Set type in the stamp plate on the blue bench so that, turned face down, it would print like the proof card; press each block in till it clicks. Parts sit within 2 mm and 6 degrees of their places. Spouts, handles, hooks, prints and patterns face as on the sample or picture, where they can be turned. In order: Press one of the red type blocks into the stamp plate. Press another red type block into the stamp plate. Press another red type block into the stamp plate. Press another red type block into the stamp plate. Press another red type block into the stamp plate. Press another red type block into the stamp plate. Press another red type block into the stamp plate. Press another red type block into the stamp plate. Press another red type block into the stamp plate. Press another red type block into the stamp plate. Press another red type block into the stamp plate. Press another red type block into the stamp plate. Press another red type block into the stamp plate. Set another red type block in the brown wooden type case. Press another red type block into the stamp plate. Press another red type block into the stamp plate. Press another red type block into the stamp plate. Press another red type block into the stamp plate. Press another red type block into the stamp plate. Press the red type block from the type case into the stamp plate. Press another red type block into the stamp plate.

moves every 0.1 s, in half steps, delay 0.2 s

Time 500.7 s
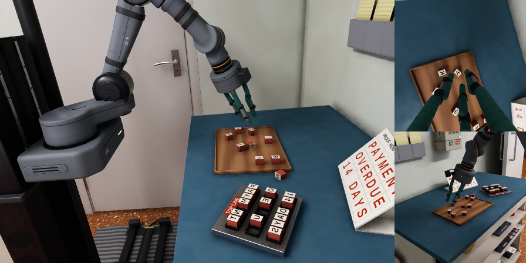C523 R534589475538591516584458536034e460483459

hold
hold
R506510500
R510522502
R512528504500498500500
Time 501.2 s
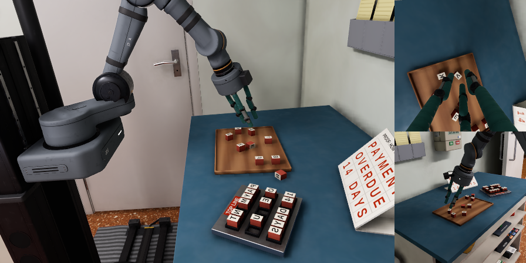C523 R535591476539591516583458536034e462484460

R512528504
R508522504
R506514504
R504506502
hold
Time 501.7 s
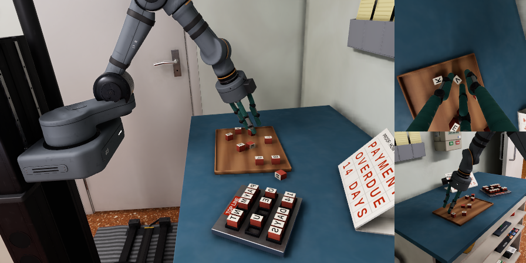C523 R537598477538591517583458537034e469487461

hold
hold
R500502500500500500466
hold
R500502502
hold
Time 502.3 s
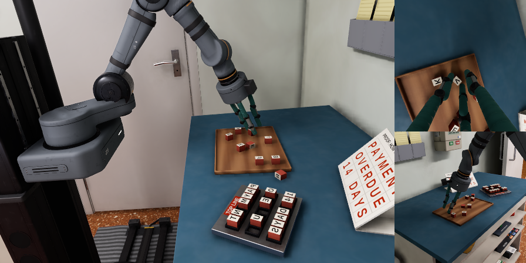C523 R538598477539591517583458537031e470488461

hold
hold
hold
hold
R500486500
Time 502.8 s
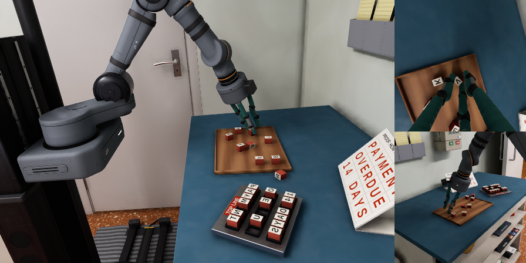C523 R538598478539591517583458537026e470488461

R500470498500502500500
R500454492502504502500
R500448482502510504500
R499456456504524510500
R497470434506540516500
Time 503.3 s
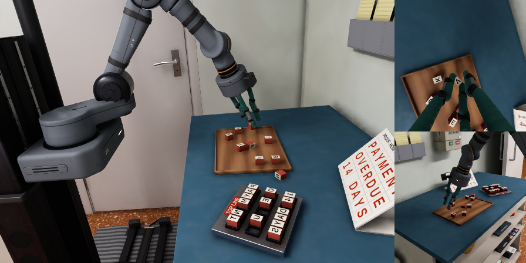C523 R538591477538591517584458534025e466486460

R497484416508554522500
R498494406506564524500
R496500402504570522500
R494500402502572520500
R494498404498572518500
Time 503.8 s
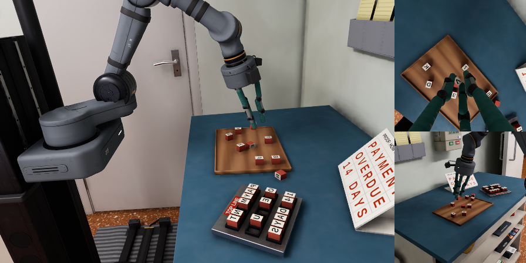C523 R537585456527596506596474489025e465485454

R494498404496572516500
R492498404494572514500
R490498406492572512500
R490496406490572510500
R490496406488572508500
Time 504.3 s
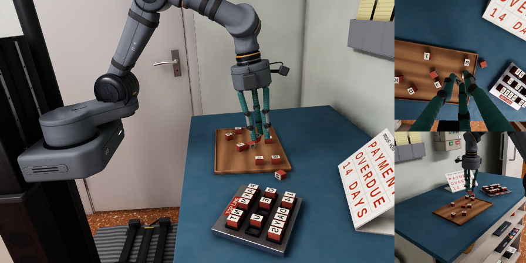C523 R535584429511599491570486430025e473488446

R490498408484570506500
R490498408482570504500
R490496410480570502500
R490496410478570500500
R489498412474568498500
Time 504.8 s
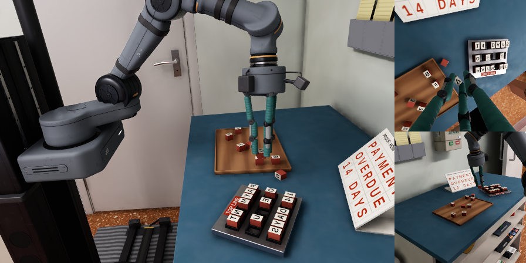C523 R532583403494597476511477403025e481494437

R489502418476562496500
R491514430480546496500
R493528446486528496500
R497532468492514498500
R500530488
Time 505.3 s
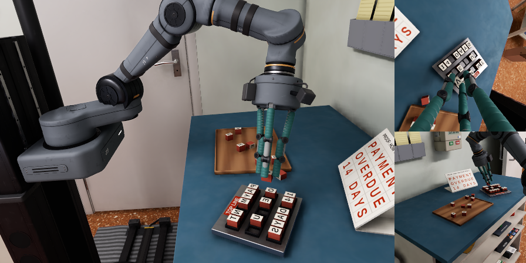C523 R529585381480591464460459418025e490502428

R500518496e500516504
Re498510506
hold
hold
hold
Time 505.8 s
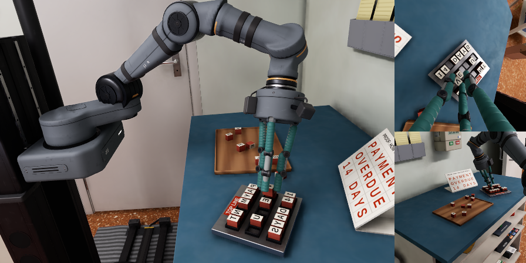C523 R529590378480591463457458420025e491507426

R500508502500498500500
R500514502500494500500
R500518502
R500518500
R500516498e498516504
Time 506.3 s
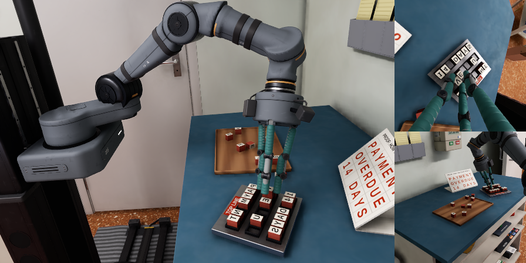C523 R529592378481591463459458419025e491507427

R500512500
R500506502
hold
hold
hold
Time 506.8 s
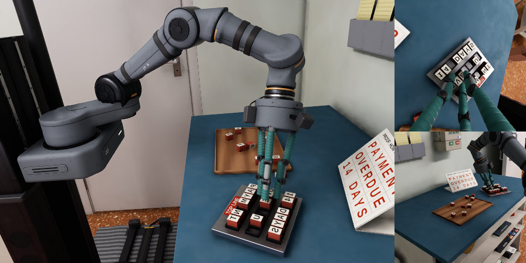C523 R529595378481591462459458419025e492510427

R498510498
R498518498e500516502
R498520498e498520504
R498524496
hold
R498526496
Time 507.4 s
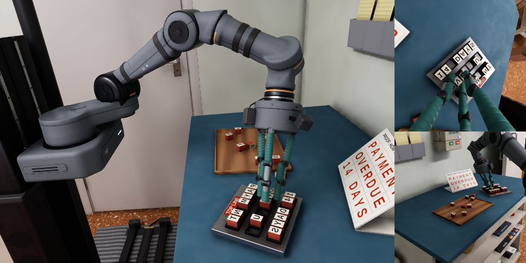C523 R529596378482591462458458419025e491512428

hold
hold
R498516498
R500508500
R500502500
R500498500
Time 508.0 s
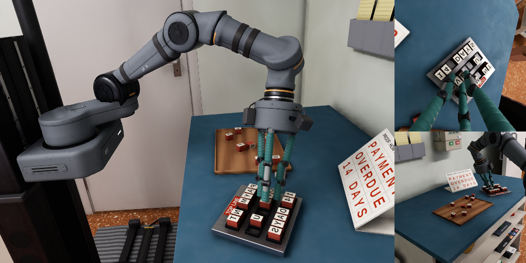C523 R529596378481591462458458419025e492512428

hold
hold
hold
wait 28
R500498500500500500510
R500498500500500500508
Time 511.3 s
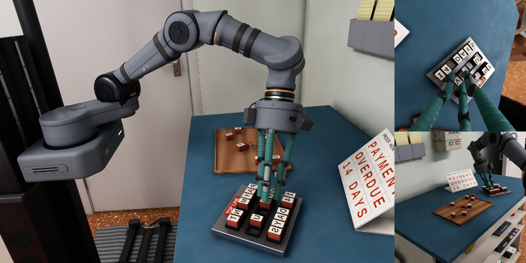C523 R529596378481591462459458419025e491512428

R500498502
hold
R500492500
R500476500
R504464506504492502500
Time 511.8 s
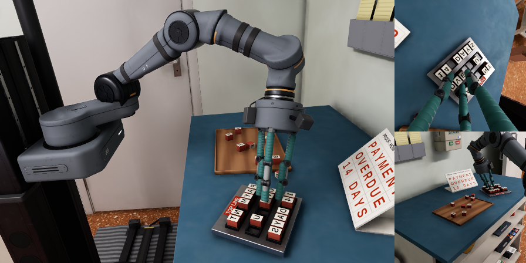C523 R529595378481591462459458419034e491512428

R510458518514480504500
R523466534524462504500
R537482555532444505500
R547498573538432503500
R551506581538428499500
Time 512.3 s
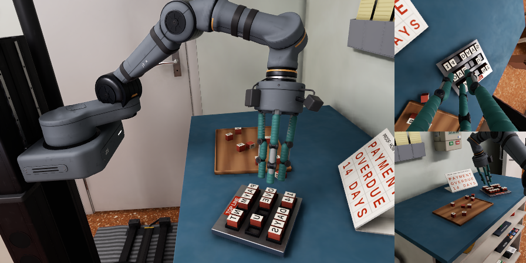C523 R533586384486594471478468408034e490506427

R547514575534430495500
R543518567530436493500
R531524553522452492500
R520530528512474494500
R508526514506488496500
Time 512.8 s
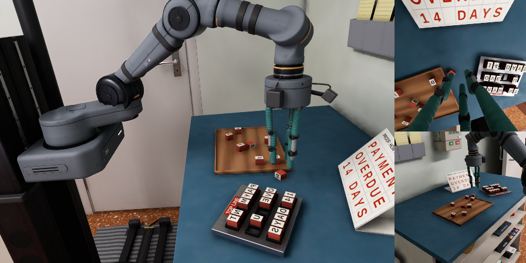C523 R545589404498600496539497408034e492504426

hold
hold
hold
hold
R498512496500502500500
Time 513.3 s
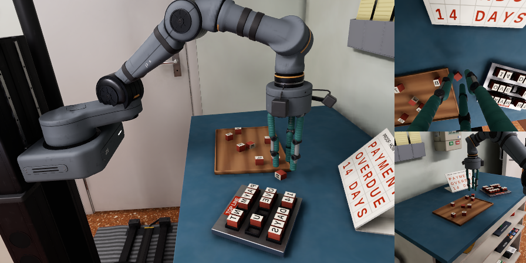C523 R546593406500600500547500412034e493506426

R496524494502504500500
R496532494
R498532498
R500526502
R500518502
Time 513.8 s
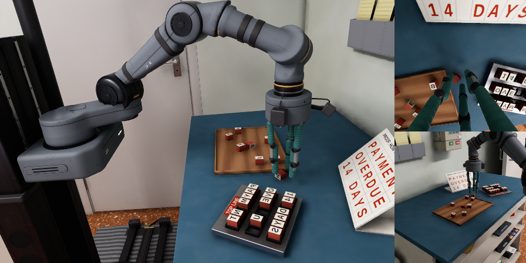C523 R546599405500600501545501411034e493507425

hold
R500502498
hold
hold
R500502500500500500466
hold
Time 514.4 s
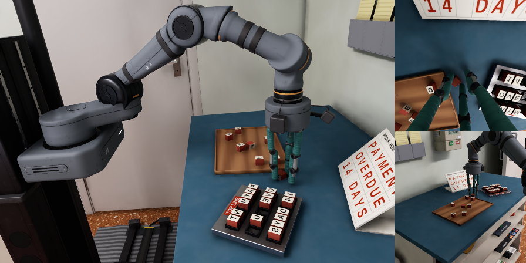C523 R546602405500600500545500411034e494509425

hold
hold
hold
hold
hold
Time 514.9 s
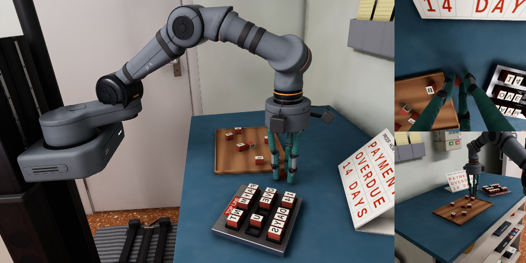C523 R546602405500600500545500411025e494509425

hold
hold
R500484500
R500468500500498500500
R498460500500488500500
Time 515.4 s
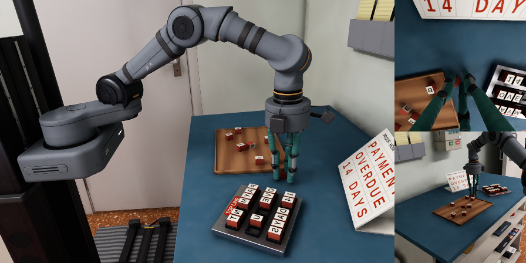C523 R546602405500600500545500411024e494509425

R494460500500472500500
R484466498500448500500
R476476498500428500500
R470488497500418500500
R468494499500414500500
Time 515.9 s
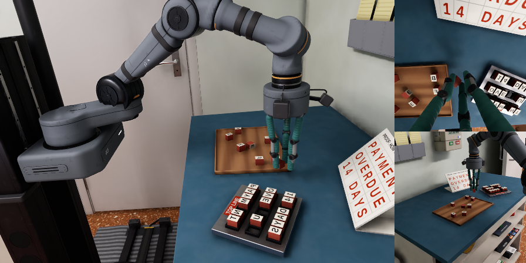C523 R544593405500600500564500423024e491503425

R466498497500412500500
R464502497500412500500
R462504499500412500500
R460504499500410500500
R460504499500410500500
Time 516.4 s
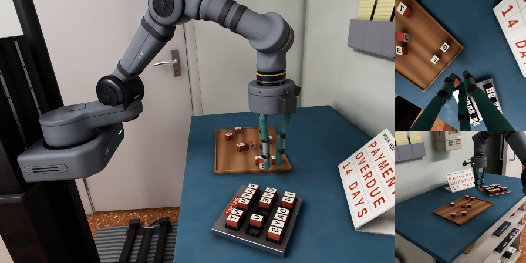C523 R535591405501600500600499494024e484496426

R458504497500412502500
R458504497500412502500e476486504
R456504497500412500500
R456504497500410500500
R454504493500410500500
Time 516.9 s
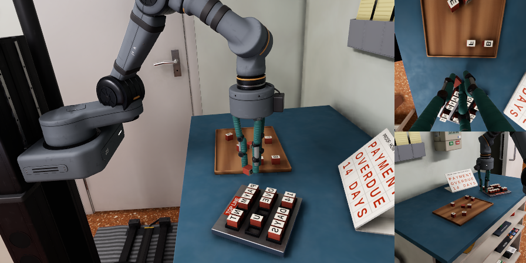C523 R524592404500600500571500571024e477490426

R454506491500412502500
R454506491500412502500
R456506491500412500500
R456508489500412500500
R458512489500420500500
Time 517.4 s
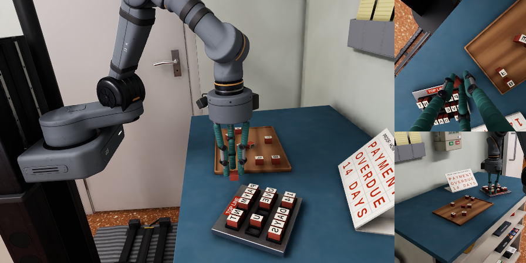C523 R512594402500600500494500600024e470485425

R464520489500432500500
R476528494500456502500
R488534498500478502500
R496528498
R500516498
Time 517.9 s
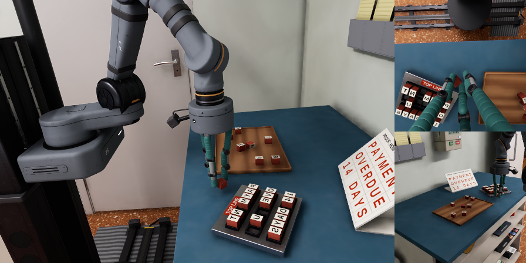C523 R502598400500600500434500575024e466483422

R500506500
hold
R500502500500500500500
hold
hold
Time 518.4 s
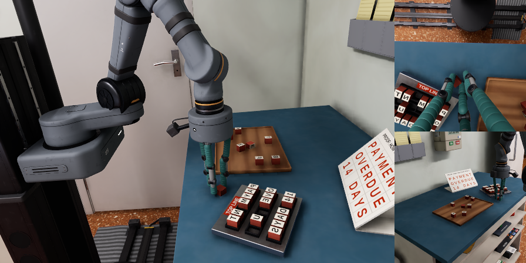C523 R501602400500600500431500573024e468484421

hold
R500502500500500500510
R500502500500500500509
hold
hold
R500496500
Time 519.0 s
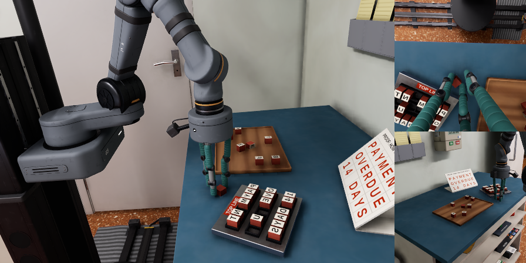C523 R501603400500600500431500573034e468484421

R500486500
R502476500500504500500
R502474502500520500500
R504478502500542500500
R506480504500562500500
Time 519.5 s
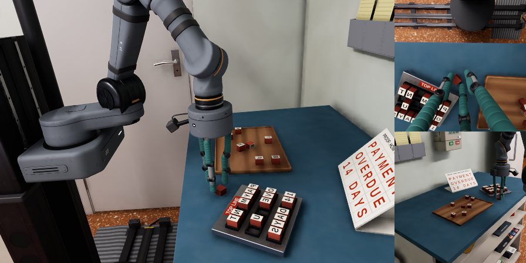C523 R501599400500600500434500575033e466483422

R508480502502576502500
R508478502502582502500
R510478500500584500500
R510480500498580500500
R508484498500572500500
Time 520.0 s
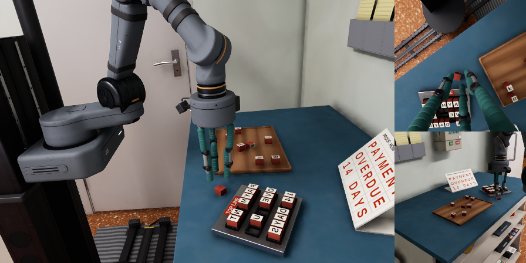C523 R503593400500600500493500600033e464483424

R508492496500558500500
R508498496500548500500
R506508498500550500500
R506514498500554500500
R504514498500542500500
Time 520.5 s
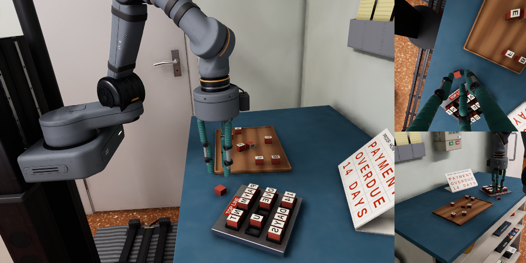C523 R505590400500600500550500587033e464483426

R502512498500528500500
R500508498
hold
R500500500500500500500
hold
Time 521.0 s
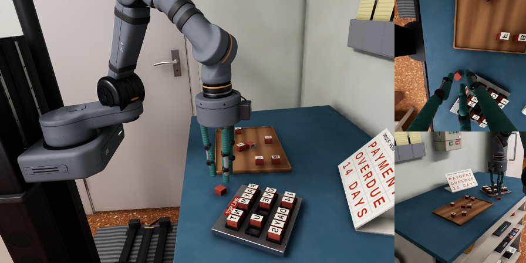C523 R506593399500600500572500569033e466484425

R500502500
R500512498500504500500
R500524498500508500500
R500532498
R500530500
R500524500
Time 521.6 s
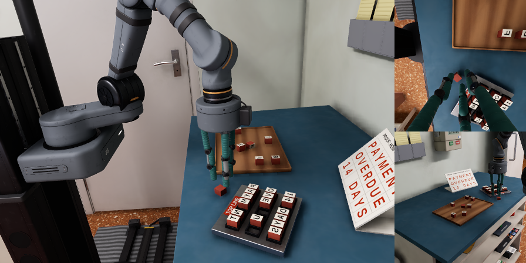C523 R506597399500600500575500566033e468485424

R500516500
R500508500
hold
hold
R500502500500500500466
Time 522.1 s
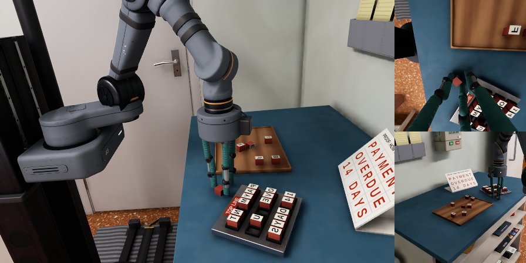C523 R506602399500600500575500566033e470488422

hold
hold
hold
hold
hold
hold
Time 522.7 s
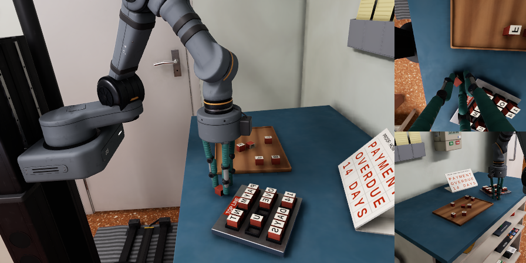C523 R506602399500600500575500566026e471488422

hold
hold
R500486500
R502470500498502500500
R504460500494510500500
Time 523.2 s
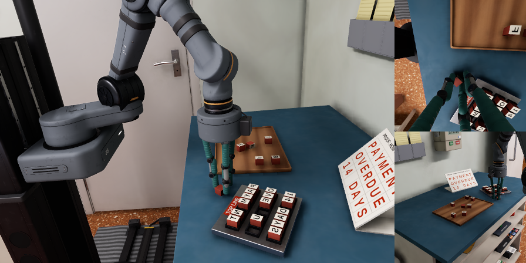C523 R506602399500600500575500566025e471488422

R510458500490522500500
R522466498480542500500
R534478499470560497500
R544490497462568491500
R546496497460572483500e523528560
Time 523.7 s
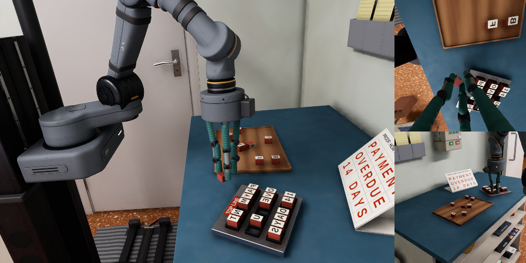C523 R510592398500599489589505546025e467485429

R546500497458572477500
R546502497456572473500
R546504497459568467500
R546504497459564461500
R542502497457562457500
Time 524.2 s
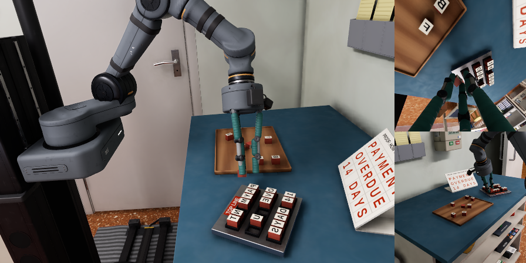C523 R522591398498589454597491479025e475493443

R542502499457560453500
R542504501457554449500
R540506501459550447500
R536506501463540449500
R530506501469532455500e513588532
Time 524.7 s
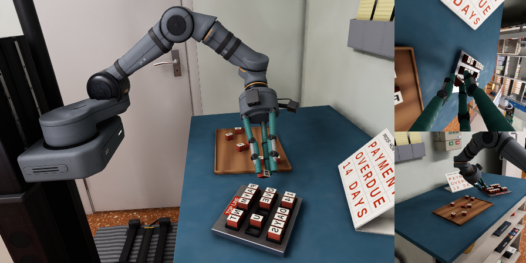C523 R534591397498566425559440446025e485509456

R528508502473526458500e503610532
R524512502473524458500
R524520502473520460500
R518530500481514470500
R508534500488506484500
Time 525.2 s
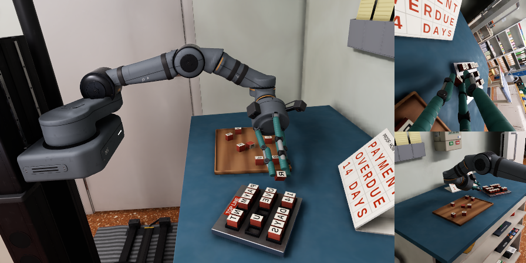C523 R542594398497544410511411456025e490535464

R502530498
R502520500
R502510500500500500500
hold
hold
